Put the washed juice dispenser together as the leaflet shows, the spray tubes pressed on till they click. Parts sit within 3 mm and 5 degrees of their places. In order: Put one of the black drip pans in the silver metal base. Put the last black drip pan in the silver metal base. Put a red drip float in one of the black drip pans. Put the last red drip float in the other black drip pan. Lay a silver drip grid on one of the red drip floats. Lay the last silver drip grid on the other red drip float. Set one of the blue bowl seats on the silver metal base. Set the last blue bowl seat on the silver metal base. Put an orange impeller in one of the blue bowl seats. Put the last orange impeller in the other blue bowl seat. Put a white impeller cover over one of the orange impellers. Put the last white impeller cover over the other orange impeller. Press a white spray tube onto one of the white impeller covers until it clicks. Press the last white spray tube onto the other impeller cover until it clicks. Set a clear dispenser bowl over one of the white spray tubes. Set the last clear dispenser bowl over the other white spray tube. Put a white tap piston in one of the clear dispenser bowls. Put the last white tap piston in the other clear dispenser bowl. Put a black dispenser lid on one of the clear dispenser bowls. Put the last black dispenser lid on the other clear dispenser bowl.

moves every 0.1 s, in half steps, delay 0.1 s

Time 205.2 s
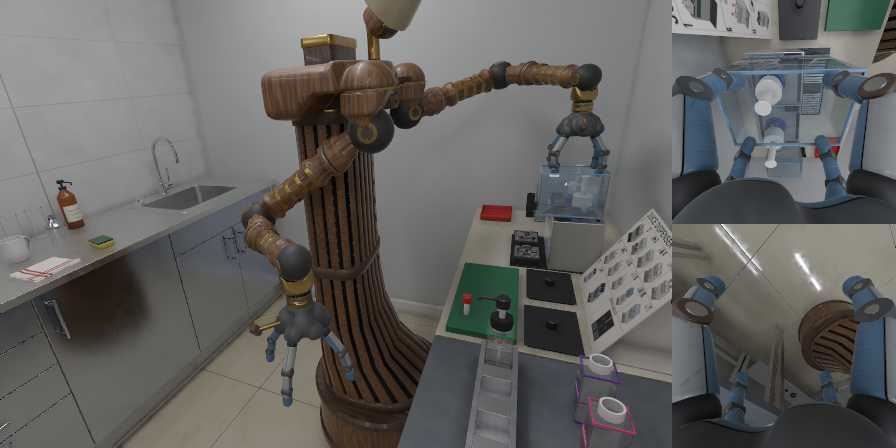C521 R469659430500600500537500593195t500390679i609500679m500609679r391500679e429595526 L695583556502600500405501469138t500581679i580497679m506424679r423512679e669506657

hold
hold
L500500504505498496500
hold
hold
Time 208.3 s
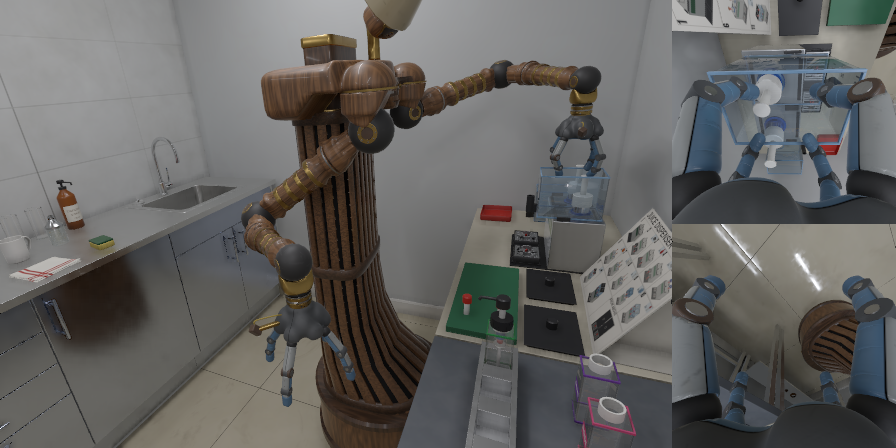C521 R469659430500600500537500593195t500390679i609500679m500609679r391500679e429594526 L695584557503600502405504469092t500558678i555500678m500446678r446500677e669506657

L500458507i515500502
L513454533
L527454560
L538472581
L544496594499498502500
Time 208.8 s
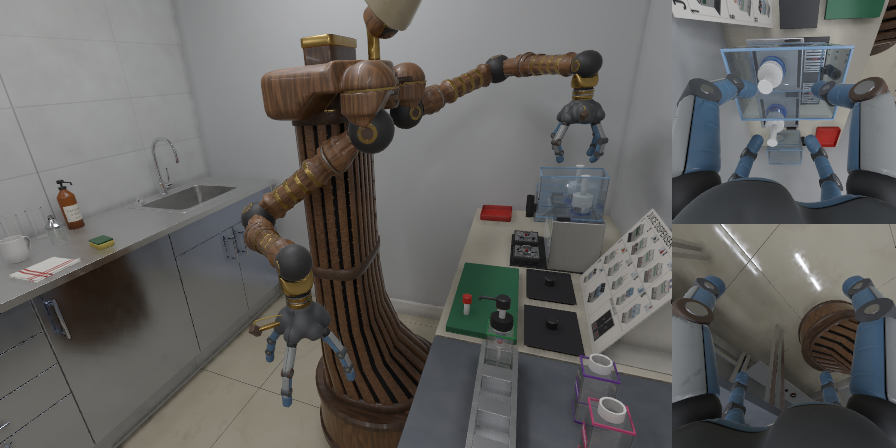C521 R469659430500600500537500593195t500390679i609500679m500609679r391500679e429594526 L699572566504600502405504469108t500564679i564500679m500436679r436500679e664500666

L548514596
L546522595
L544526591
L544528591
L544528591
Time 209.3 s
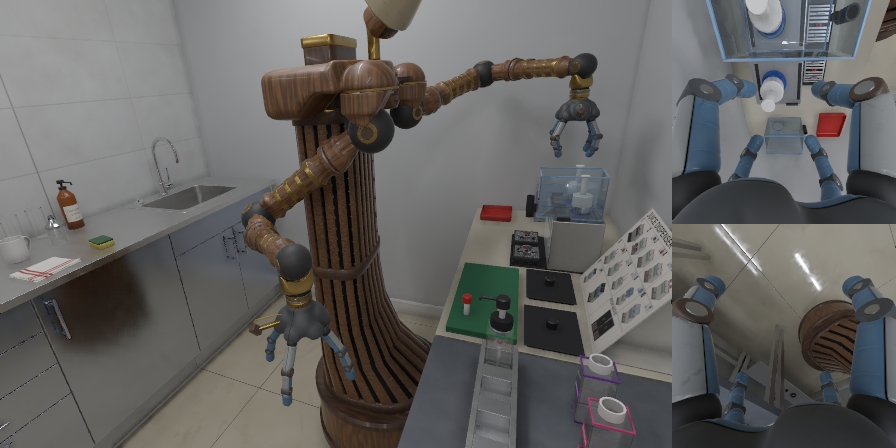C521 R469659430500600500537500593195t500390679i609500679m500609679r391500679e429595526 L711576589502600501405502468108t500564679i564500679m500436679r436500679e659505679

L544528591
L544530591
L544530591502498501500
L543530588
L543528588
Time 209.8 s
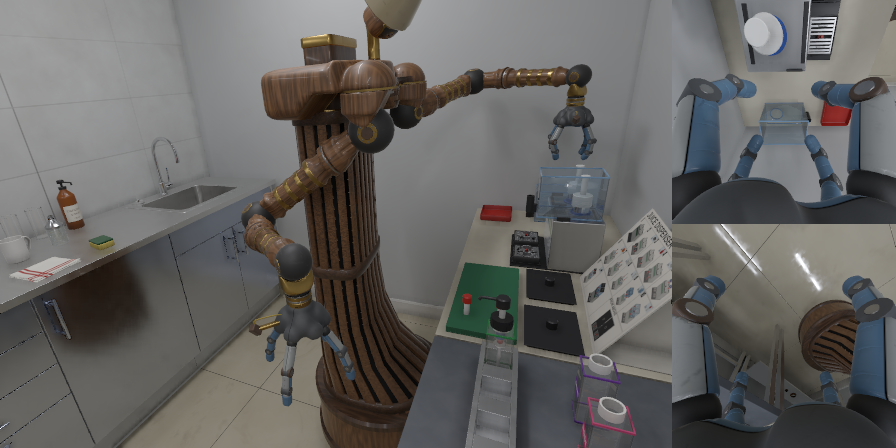C521 R469659430500600500537500593195t500390679i609500679m500609679r391500679e429595526 L724585615501600501405502468108t500564679i564500679m500436679r436500679e653512691

L542528590
L542530590
L544534587
L542540586
L538550581500498500500
